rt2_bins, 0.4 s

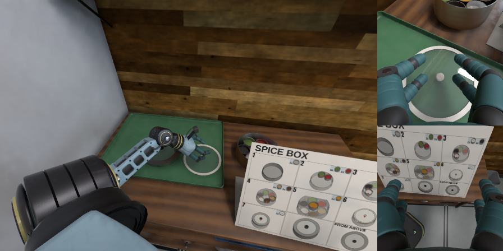R 442 -200 296, 60 43 -67, 61 -79 4, 112, tips 19 -66 131, 19 66 131, -19 66 131, -19 -66 131. L 482 344 73, 69 -33 -64, -43 -90 0, 41, tips 19 29 131, 19 -29 131, -19 -29 131, -19 29 131. Base. Head 45 42. Camera 111 59 636, 52 52 -67, 71 -71 0

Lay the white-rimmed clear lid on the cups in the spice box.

0 128 128 128 128 128 128 0 128 128 128 128 128 128 128 128 128 128 128 128 135 125 108 128 128 128 160 128 128 128 128 128 128 128 128 128 128 128 128 128 128 128 128 128
